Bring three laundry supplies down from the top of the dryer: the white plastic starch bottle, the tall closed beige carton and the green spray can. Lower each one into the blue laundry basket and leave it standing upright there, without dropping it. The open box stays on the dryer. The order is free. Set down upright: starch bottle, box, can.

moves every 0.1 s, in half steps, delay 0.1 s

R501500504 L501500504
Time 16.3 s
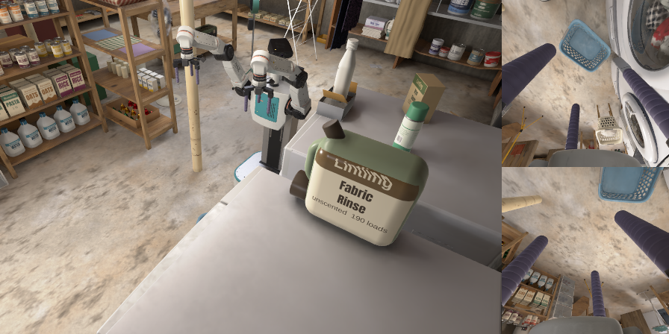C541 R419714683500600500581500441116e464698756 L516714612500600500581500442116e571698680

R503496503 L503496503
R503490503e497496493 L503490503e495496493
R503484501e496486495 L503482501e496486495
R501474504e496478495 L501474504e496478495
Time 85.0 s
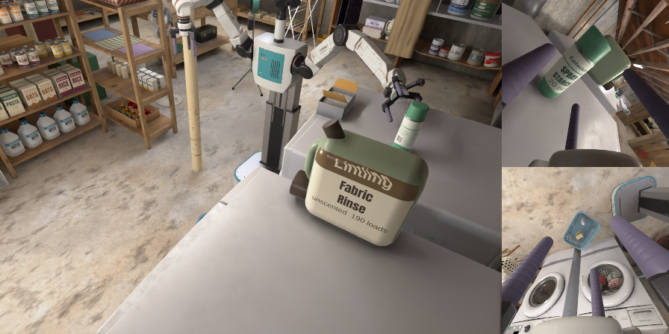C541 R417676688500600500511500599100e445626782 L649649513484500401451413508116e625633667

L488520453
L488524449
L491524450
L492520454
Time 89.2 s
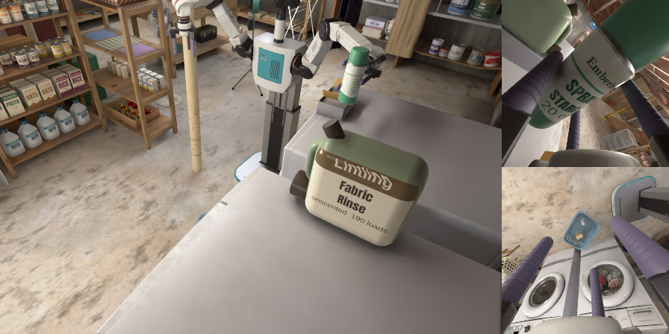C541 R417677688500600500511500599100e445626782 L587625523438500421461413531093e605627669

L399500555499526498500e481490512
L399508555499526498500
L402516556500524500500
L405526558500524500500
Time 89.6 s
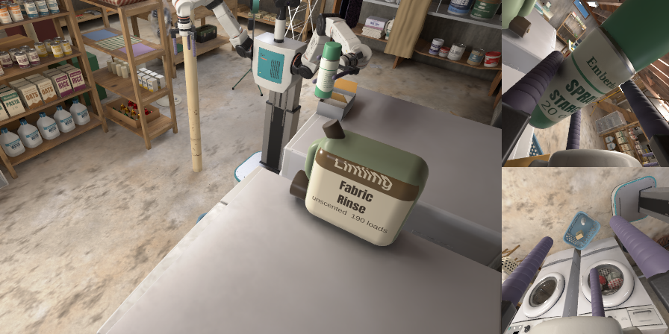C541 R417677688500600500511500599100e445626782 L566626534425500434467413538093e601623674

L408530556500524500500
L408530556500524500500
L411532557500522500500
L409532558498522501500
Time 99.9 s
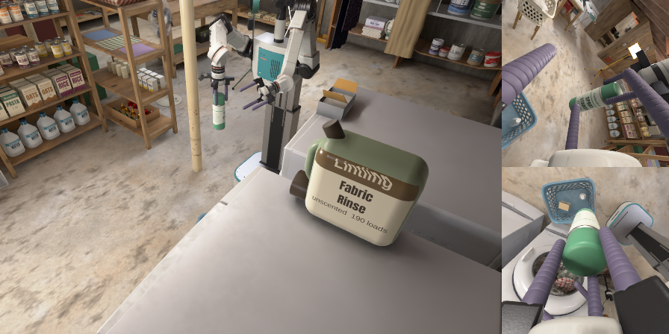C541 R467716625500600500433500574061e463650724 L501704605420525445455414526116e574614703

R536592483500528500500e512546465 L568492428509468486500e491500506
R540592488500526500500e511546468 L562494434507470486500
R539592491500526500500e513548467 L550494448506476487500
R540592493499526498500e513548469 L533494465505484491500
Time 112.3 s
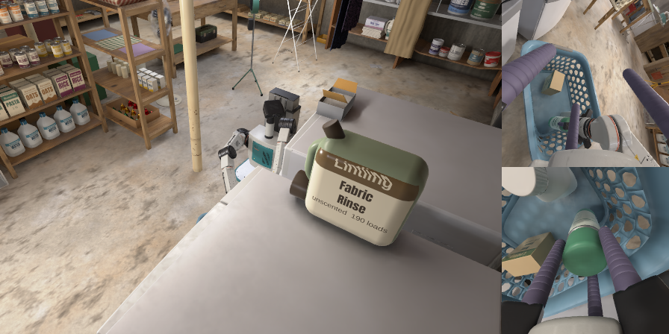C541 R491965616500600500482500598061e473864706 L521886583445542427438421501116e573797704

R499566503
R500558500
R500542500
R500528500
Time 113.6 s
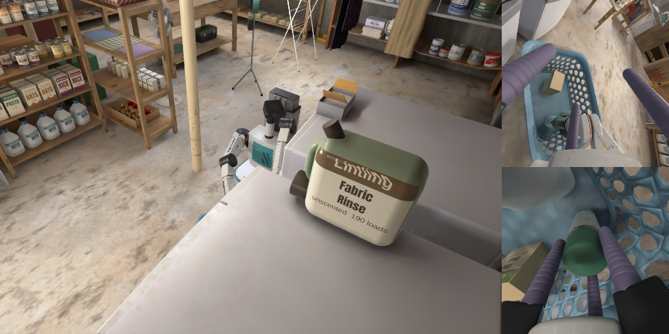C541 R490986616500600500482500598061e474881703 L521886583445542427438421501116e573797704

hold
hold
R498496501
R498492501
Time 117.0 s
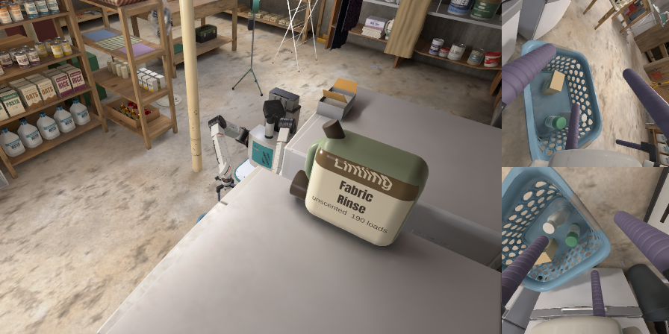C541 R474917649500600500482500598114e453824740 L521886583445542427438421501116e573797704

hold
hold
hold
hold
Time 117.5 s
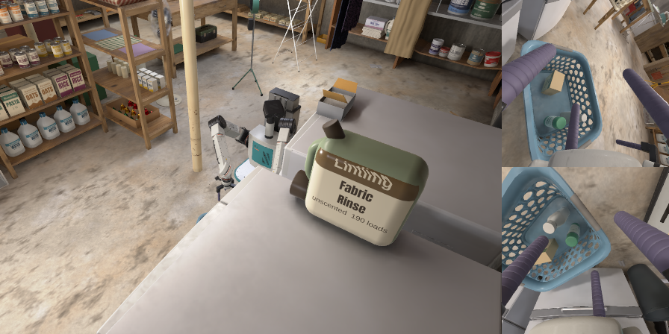C541 R474917649500600500482500598114e453824740 L521886583445542427438421501116e573797704

done
